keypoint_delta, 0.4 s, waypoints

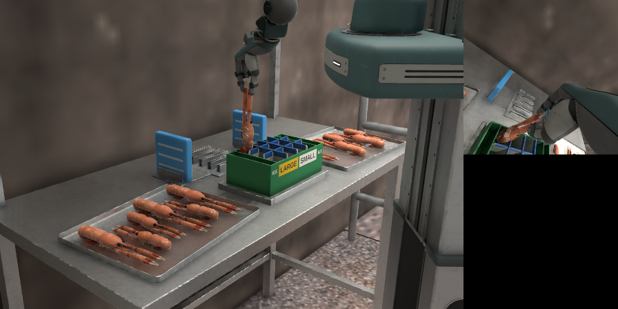R 42 251 1288, 2 100 4, -54 -3 84, 13, tips 16 27 124, 15 67 125, 6 45 63. Base. Camera 522, 0 32 95, 100 0 0

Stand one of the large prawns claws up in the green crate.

R501551499492499512506499490t501511498i502489497m500500500 B500500500
